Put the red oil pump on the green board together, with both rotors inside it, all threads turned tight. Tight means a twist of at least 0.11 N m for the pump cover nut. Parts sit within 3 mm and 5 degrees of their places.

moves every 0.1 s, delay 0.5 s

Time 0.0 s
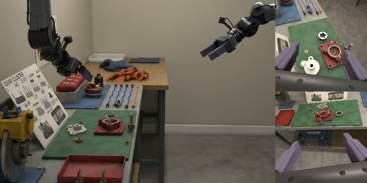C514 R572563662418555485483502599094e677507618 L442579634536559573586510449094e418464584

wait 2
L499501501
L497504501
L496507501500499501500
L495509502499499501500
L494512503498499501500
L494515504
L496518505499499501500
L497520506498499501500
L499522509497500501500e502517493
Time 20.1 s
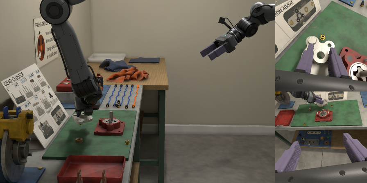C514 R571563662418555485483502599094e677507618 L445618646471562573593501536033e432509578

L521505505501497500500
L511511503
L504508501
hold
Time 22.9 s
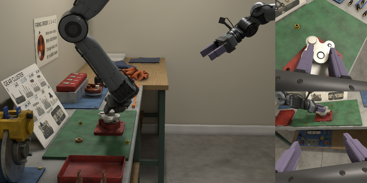C514 R572563662418555485483502599094e677507618 L469621651464561571589500546033e446525580

L499503500
hold
hold
hold
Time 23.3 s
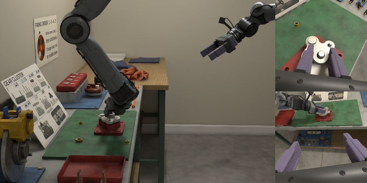C514 R572563662418555485483502599094e677507618 L469623651463561571589501546033e447526580

hold
L501500500
hold
hold
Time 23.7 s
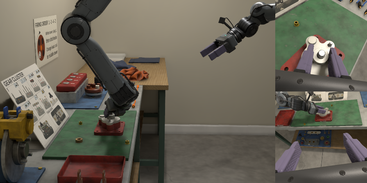C514 R572563662418555485483502599094e677507618 L469624651463561571589500546043e447527580

L501488498502497496500
L501477497505492490500
L492477500511482479500
L485483506516473469500
L480490511518469465500
L478495513519469464493
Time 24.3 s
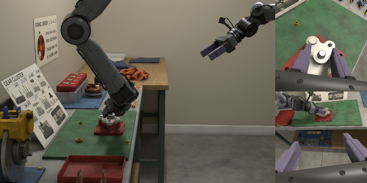C514 R572563662418555485483502599094e677507618 L470622650464561571588498547043e447526579

L478499513519469464500
L477502512517469463500
L478505512512468462500
L479507511507467461500
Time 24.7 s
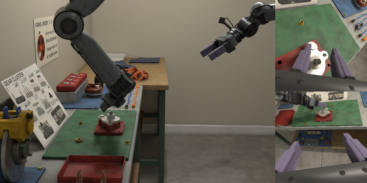C514 R571563662418555485483502599094e677507618 L464614652463561570556455569043e441521575

L481508510500467462500
L484509508495467464500
L485509507491467467500e499499502
L487510504488467470500
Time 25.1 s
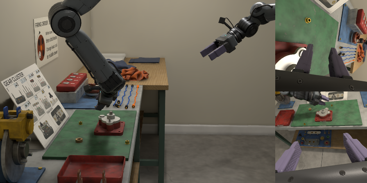C514 R572563662418555485483502599094e677507618 L454615658465564568487425564036e439518571

L485510504486464473500
L485512504484461474500
L487513504484457477500
L487513505484455481500
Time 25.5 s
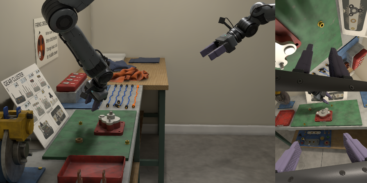C514 R571563662418555485483502599094e677507618 L447619662474584549424452543036e436516570

L490516505487455486500
L492517506490455491500
L496513502494468496500
L499505501498487499500
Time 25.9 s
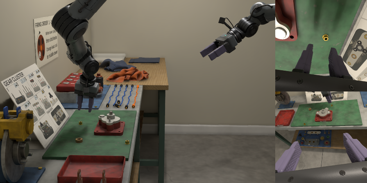C514 R571563662418555485483502599094e677507618 L439624664490598518401491494036e447526580

hold
hold
hold
hold
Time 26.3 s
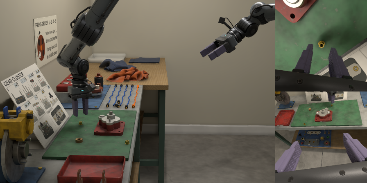C514 R572563662418555485483502599094e677507618 L436630666501600501422501438036e456529598

L499511500500500500493
L498520500
L500520500
L500515500500500501500
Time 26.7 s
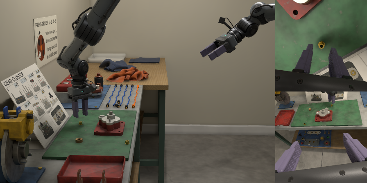C514 R572563662418555485483502599094e677507618 L436631666500600500423501436036e457529598

L500509500
hold
L499500500
L499500499500500500470
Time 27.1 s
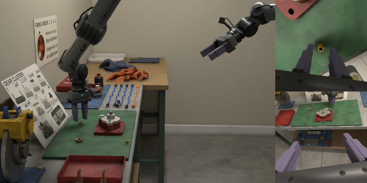C514 R572563662418555485483502599094e677507618 L435637666501600500423501436029e459529603

hold
hold
hold
hold
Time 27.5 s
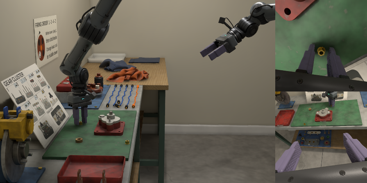C514 R571563662418555485483502599094e677507618 L435639666500600500423500436029e460529604

hold
L503489500500494500500
L508479499500486500500
L518474496500476500500
L530474495500467499500
L538476494499461499500
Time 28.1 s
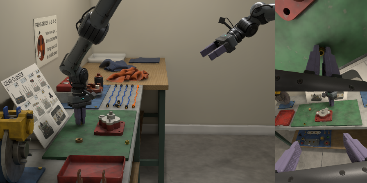C514 R572563662418555485483502599094e677507618 L435639666500600500423500436012e459529604

L541478492499459500500
L542481492500459500500
L542485491500460500500e546518482
L538491492499465500500
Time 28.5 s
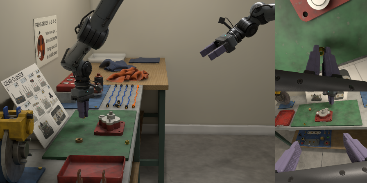C514 R571563662418555485483502599094e677507618 L443629665500600501449500414012e462535592

L532497495500471500500
L522505496500478500500
L512510497500485500500
L505507500500493500500
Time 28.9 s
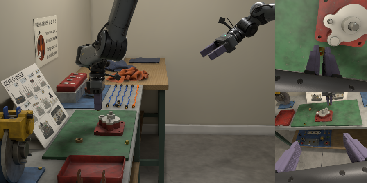C514 R572563662418555485483502599094e677507618 L460620661500600500508500400012e481544583

hold
hold
L500500500
hold
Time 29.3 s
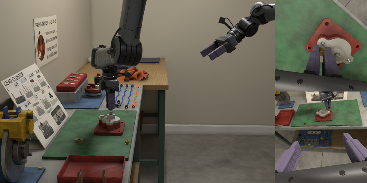C514 R572563662418555485483502599094e677507618 L470621659500600500541500409012e489546578

L501501499
hold
L501503499
L500504500
L500505500
L500505500
